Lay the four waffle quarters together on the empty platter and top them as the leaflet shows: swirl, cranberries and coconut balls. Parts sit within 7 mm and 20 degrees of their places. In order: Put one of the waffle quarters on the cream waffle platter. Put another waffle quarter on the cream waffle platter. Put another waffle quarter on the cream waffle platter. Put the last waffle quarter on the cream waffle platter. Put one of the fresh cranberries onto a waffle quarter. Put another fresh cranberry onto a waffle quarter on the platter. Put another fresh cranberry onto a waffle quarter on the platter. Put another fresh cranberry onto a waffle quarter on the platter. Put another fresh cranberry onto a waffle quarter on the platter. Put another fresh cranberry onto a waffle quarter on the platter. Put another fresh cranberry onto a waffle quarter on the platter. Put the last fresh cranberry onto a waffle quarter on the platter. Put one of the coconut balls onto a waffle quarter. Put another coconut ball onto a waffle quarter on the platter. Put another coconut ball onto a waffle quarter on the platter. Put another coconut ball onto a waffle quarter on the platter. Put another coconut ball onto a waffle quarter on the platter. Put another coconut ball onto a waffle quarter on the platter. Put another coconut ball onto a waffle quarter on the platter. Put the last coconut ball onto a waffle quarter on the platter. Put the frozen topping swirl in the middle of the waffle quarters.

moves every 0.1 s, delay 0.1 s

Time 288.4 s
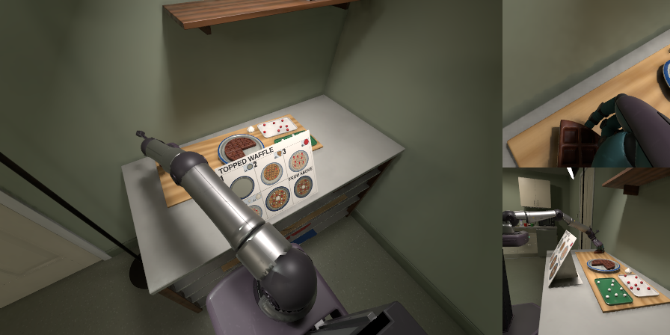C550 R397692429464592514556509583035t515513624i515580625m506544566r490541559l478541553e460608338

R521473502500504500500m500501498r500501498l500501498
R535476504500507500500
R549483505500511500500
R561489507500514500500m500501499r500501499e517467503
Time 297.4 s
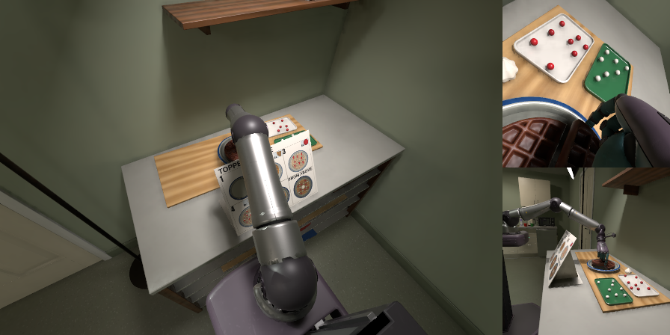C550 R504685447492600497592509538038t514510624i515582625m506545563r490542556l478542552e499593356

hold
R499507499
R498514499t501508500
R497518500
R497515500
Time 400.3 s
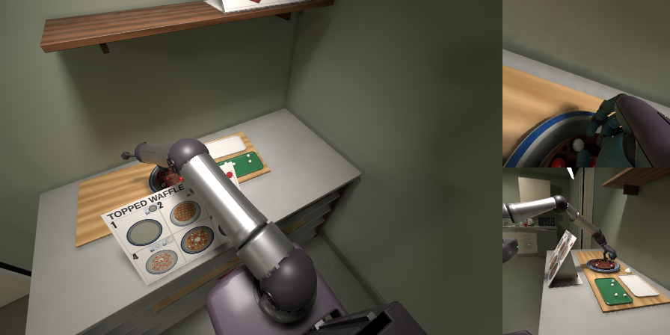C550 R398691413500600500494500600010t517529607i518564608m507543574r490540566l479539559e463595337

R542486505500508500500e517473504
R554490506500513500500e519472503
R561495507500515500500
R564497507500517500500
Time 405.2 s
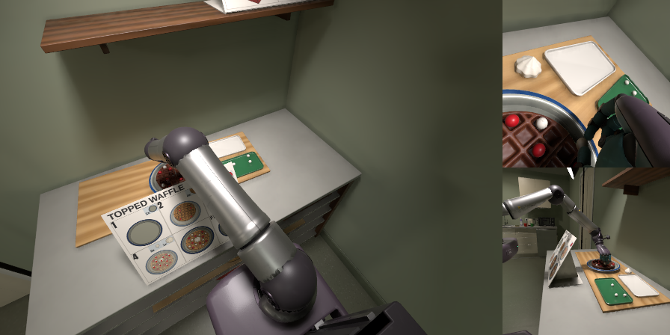C550 R428689405500600500574500567003t518533607i518558609m507544566r490542559l479540554e462587333

R482515492500502500500
R493515496
R498512499
R500506499500500501500
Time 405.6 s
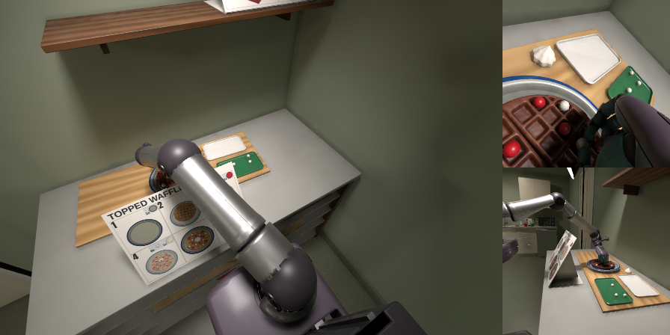C550 R423694403500600500575500566003t518533607i518558609m507544566r490542559l479540554e458593333

hold
hold
hold
Ri501497498
Rt500501500i500499500
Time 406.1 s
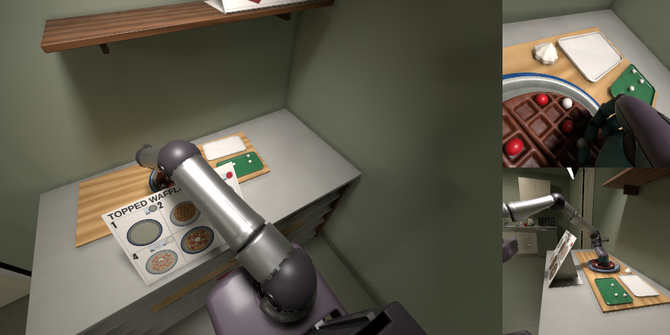C550 R423695403500600500575500566003t518533607i518558609m507544566r490542559l479540554e458594333

Rt500499500i500501500
Rt500496500i499503500
Rt500494500i499505500
Rt500498500i499506500m500499503r500500502l500500502
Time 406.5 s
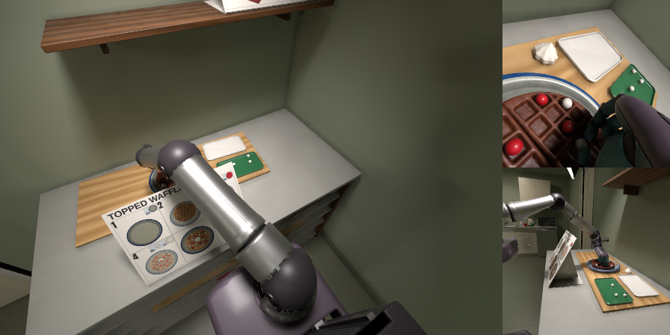C550 R423695403500600500575500566008t518530607i518560609m507544566r490542559l479540554e458594333

Ri500504499m500499505r500499505l500499504
Rm500500506
Rm499500505r500498503l500499503
R502494500r499500502
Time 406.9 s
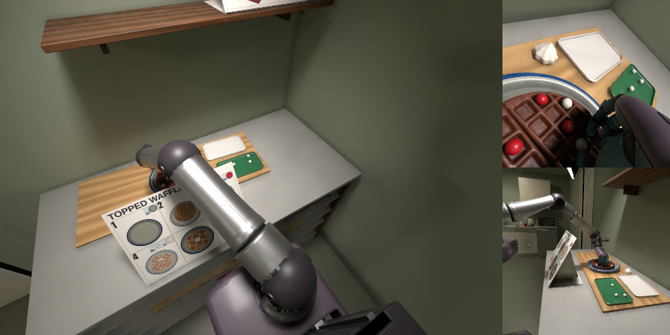C550 R423695403500600500575500566009t518530607i518564608m507544572r491540564l479539558e458594333

R503489500r500500502l500500502
R511483503m500500501
R521481506r500500501
R538483512
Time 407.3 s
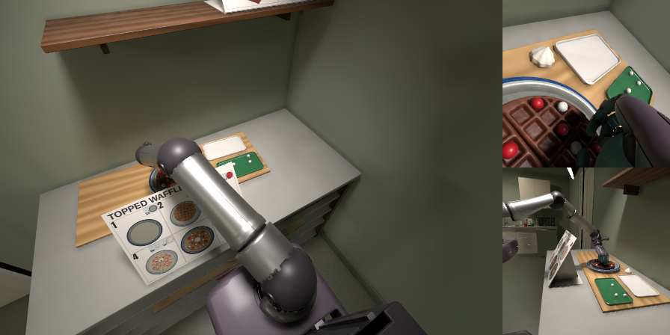C550 R425690404500600500575500566009t518530607i518565608m506543574r490540566l478539560e460589332

R553488516e525474510
R564494519e529475512
R569497520e530478513
R570499521e530481512
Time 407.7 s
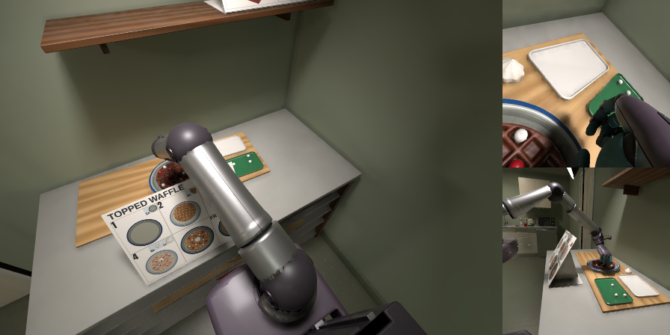C550 R443688410500600500575500566009t518530607i518565608m506543574r490540566l478539560e469581335

R570499521e529485513
R568501521e528489513
R564503519e526493513
R556508517e522499513
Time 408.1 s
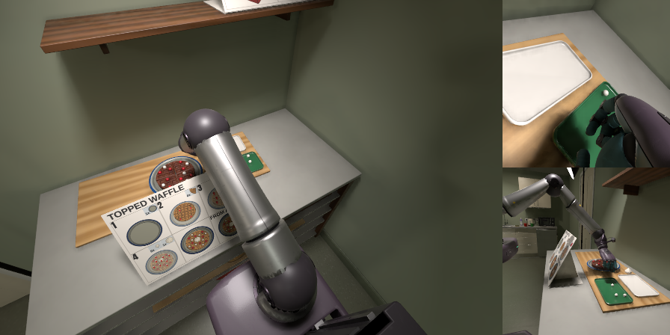C550 R465688417500600500575500566009t518530607i518565608m506543574r490540566l478539560e478576339

R547514513
R533520509
R521524506
R511524503
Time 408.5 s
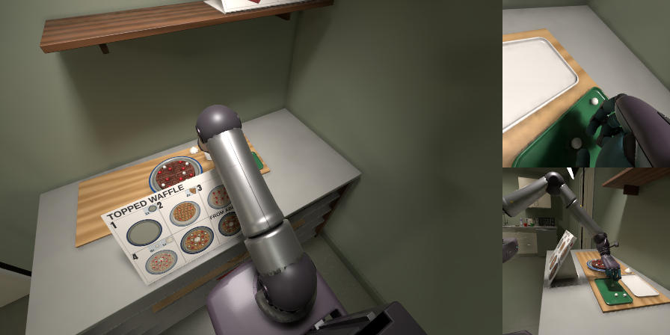C550 R478694420500600499575501566009t518530607i518565608m506543574r490540566l478539560e482578343

R505521501
R502514499
hold
hold
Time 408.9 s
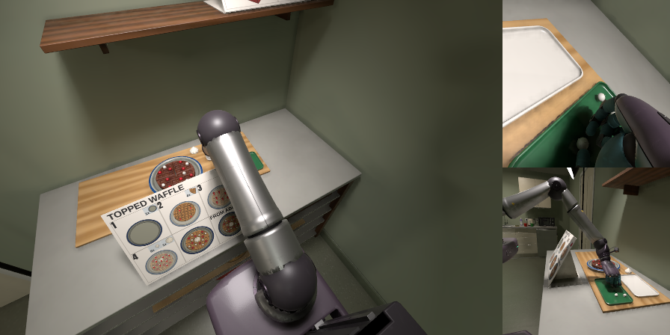C550 R479700421500600500575500566009t518530607i518565608m506543574r490540566l478539560e481582345

hold
Rt499505500i500495500
hold
Rt500504500i500495500
Ri501495500
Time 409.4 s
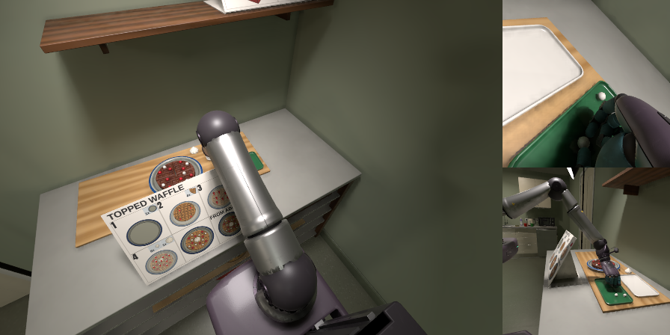C550 R479700421500600500575500566003t517534607i518561608m506543574r490540566l478539560e481582345

Rt500497499i500499499
Rt500499498i500498498m500500498r500500499l501500499
Rm500500497r500500497l501500497
R501495500t500502499i500498499m500500497
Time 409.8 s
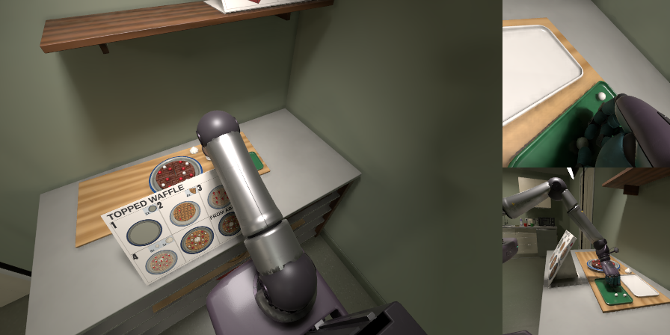C550 R479700421500600500575500566004t517533606i518559607m506543573r490540566l479539559e481582345

R500489500i500498500m500500497r500500497
R497480499500499500500m500500497r500501498l500501498
R492474498500497500500r500501498
R482473497500492500500i501497499
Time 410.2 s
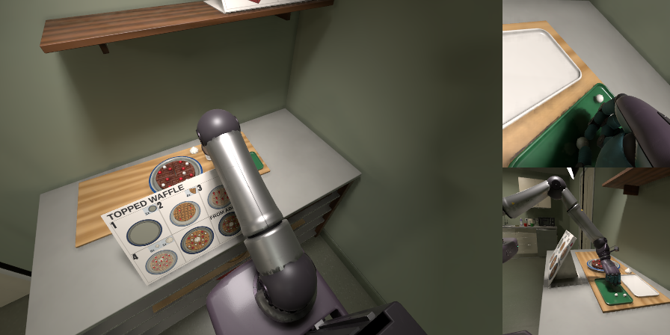C550 R479696421500600500575500566003t517534606i518559608m506543569r490541562l479540556e482579343

R472475496500488500500
R460482495500483500500e495490491
R451488494500480500500e493495492
R446493493500478500500e490499493
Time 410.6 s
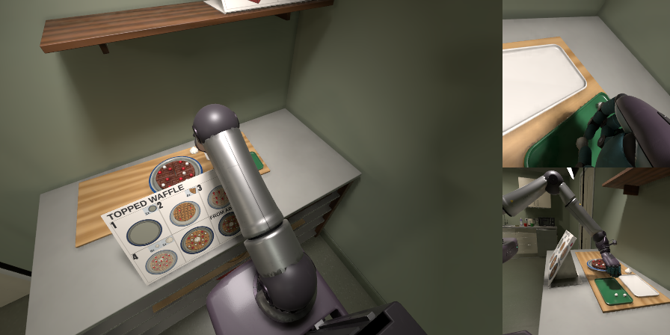C550 R469689420500600500565500576003t517534606i519559608m506543569r490541561l479540555e480574340

R443497493500477500500e487503494
R443499493500476500500e487505495
R441500493500476500500e487507496
R442499493501476501500e489508498
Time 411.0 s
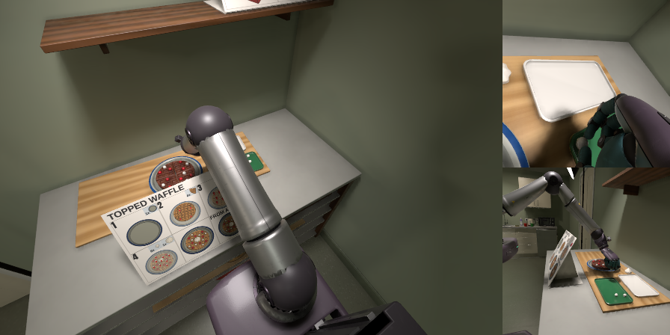C550 R450688418500600499542500591003t517534606i519559608m506543569r490541561l479540555e476575338

R442499492501476501500
R443499493500477501500
R443500493500477500500
R445502493500478500500
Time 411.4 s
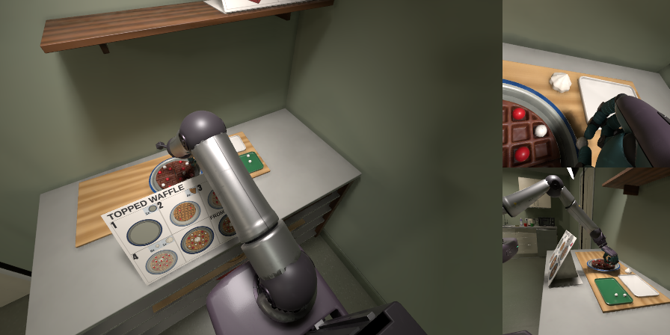C550 R430688416500600500517500599003t517534606i519559608m506543569r490541561l479540555e473579338

R449506493500481500500
R460510495500486501500
R472514496500492501500
R485515498
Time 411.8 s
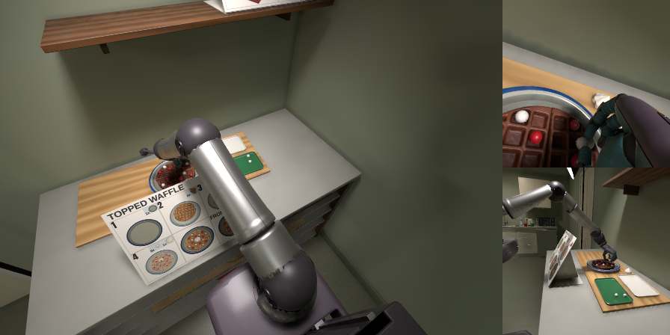C550 R414690414501600499496501600003t517534606i519559608m506543569r490541561l479540555e469585338

R494514499
R500509500
hold
hold
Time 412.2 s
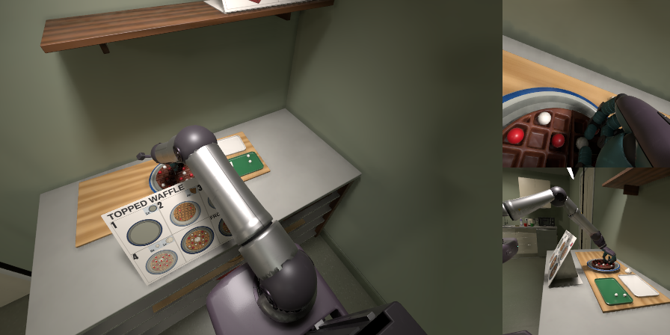C550 R411694414500600500494500600003t517534606i519559608m506543569r490541561l479540555e468588339

hold
Rt501501500
Rt500501500i500499500
Rt500499500i500501500
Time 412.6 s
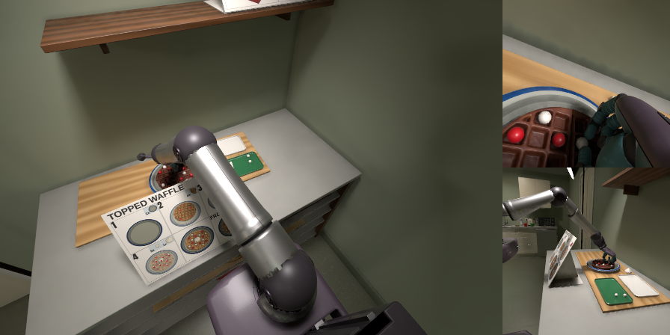C550 R411695414500600500494500600003t518533606i519558608m506543569r490541561l479540555e468588339

Rt500497500i500504500
Rt500496500
Rt500498500i499505500m500500502r500500502l500500501
Rt500499500m500500504l500500502
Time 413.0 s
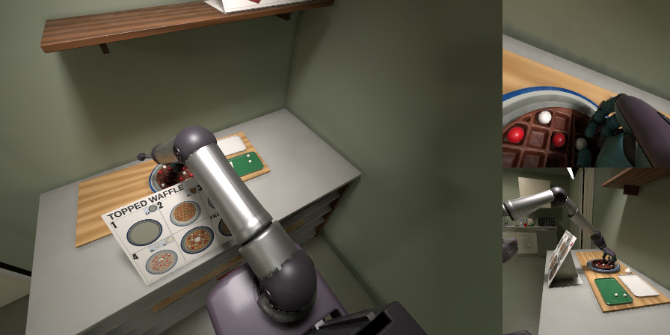C550 R411695414500600500494500600008t517530606i519562608m506543569r490541561l479540556e468588339

Rm500500504
R501498499m500500503r500500502l500500502
R501494499m500500502r500500502
R503488499
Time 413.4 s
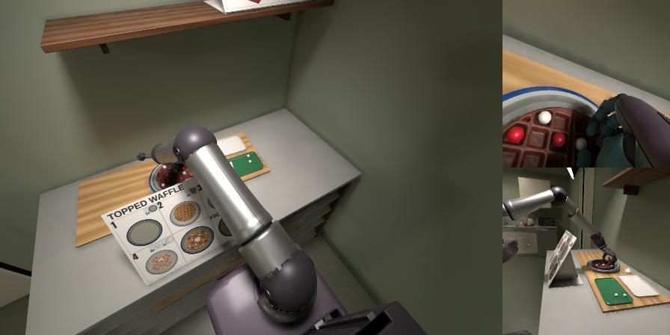C550 R411694413500600500494500600009t517530606i518565608m506543573r490541564l478540558e468588339

R510483501r500500502l500499501
R521481503500502500500r500499501e513482501
R537484505500507500500e516480501
R551489507500512500500l501499501e517479500
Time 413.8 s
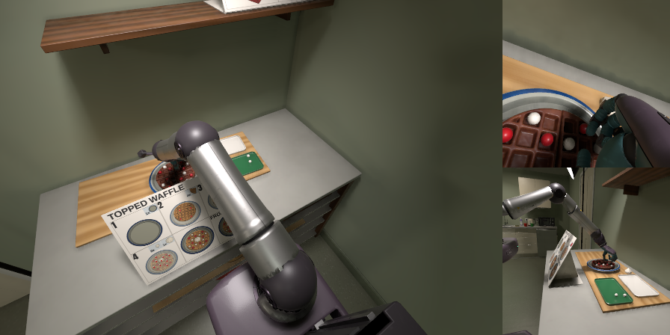C550 R417689414500600500497500600009t517530606i518565608m506543574r490540566l478539559e471582338

R561494508500517500500e515481499
R566497509500520500500e515483500
R568498509500521500500e514486501
R569499509500522500500e515489502
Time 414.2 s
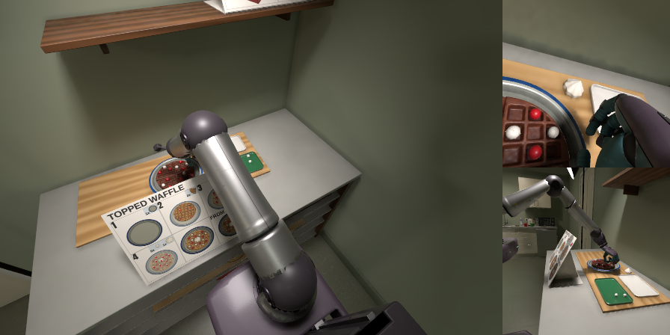C550 R437688417500600500517500599009t517530606i518565608m506543574r490540566l479539560e476576338

R570499509500522500500e515491503
R569499508500522500500e516492504
R569499509500522500500
R569499509500521500500
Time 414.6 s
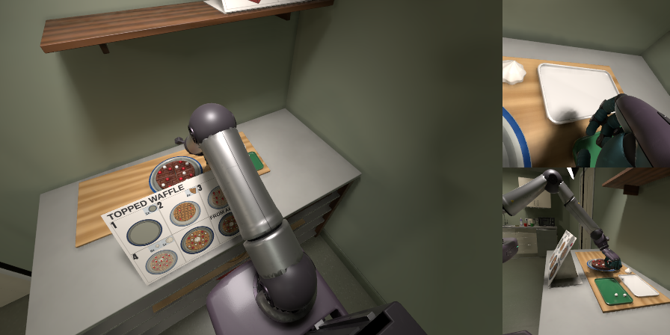C550 R459688420499600500541500591009t517530606i518565608m506543574r490540566l479539560e481573339

R569500509500521499500
R569499509500521499500
R566502508500521500500e520502512
R563504508500520500500
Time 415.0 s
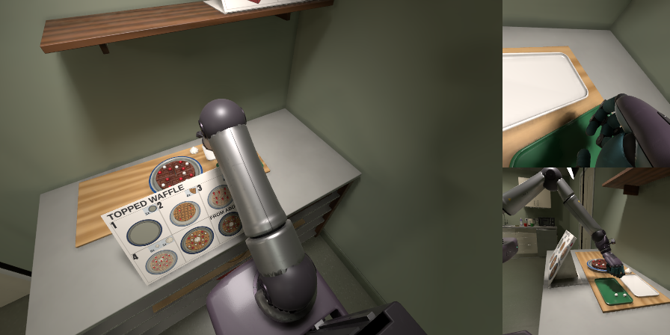C550 R482688423500600500562500578009t517530606i518565608m506543574r490540566l479539560e487572341

R554510506500517500500
R543515505500513500500
R530520503500508500500
R520523502
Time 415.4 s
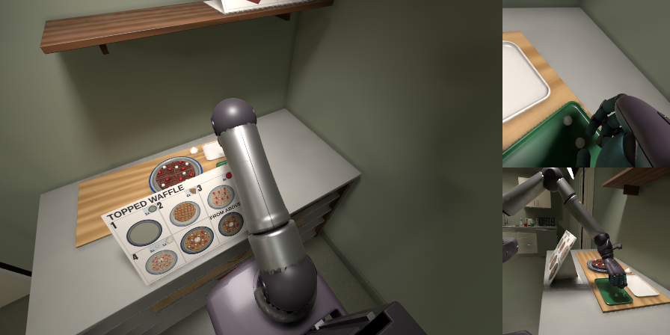C550 R497693425500600500574500567009t517530606i518565608m506543574r490540566l479539560e491575346

R510523501500502500500
R504521500
R501514500
R500507499
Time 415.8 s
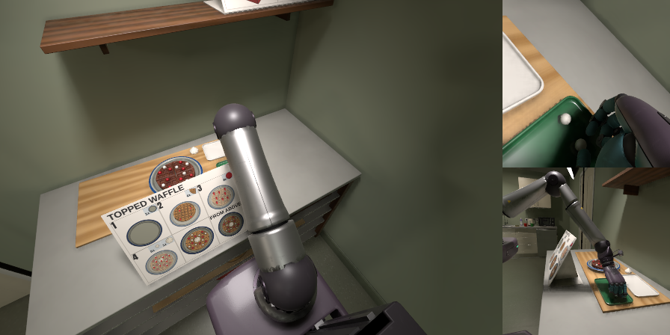C550 R500700425500600500576500566009t517530606i518565608m506543574r490540566l479539560e490580348

hold
hold
Rt500505500i500495500
hold
Ri500495500
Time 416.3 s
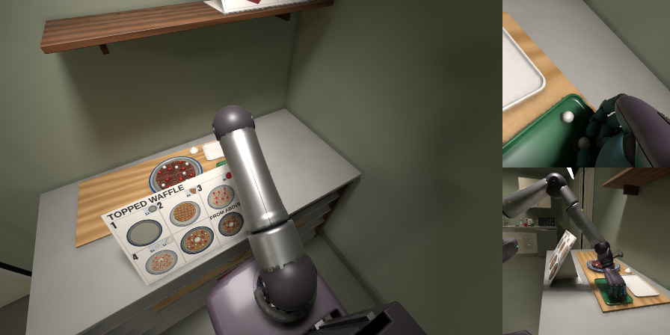C550 R500700425500600500575500566006t517532606i518562608m506543574r490540566l479539560e490581348

Ri501495500
Rt500497500i500498499
Rt501500499i501497498m500500498r500501498l500501498
R501499499m500500497r500500497l500500497
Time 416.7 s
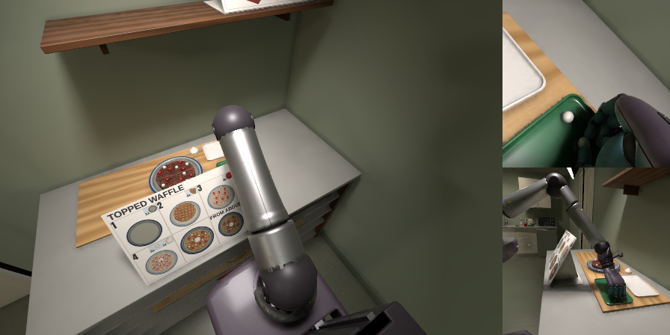C550 R500700425500600500575500566004t517533606i518559608m506543574r490540566l479539560e490581348

R501495499t500503499i500497499m500500497
R500489499m500500497r500500497l500500497
R497480498500499500500i500497499m500500497r500500497
R493474496500498500500t500503499i501496499m500500497l501501498e505482491
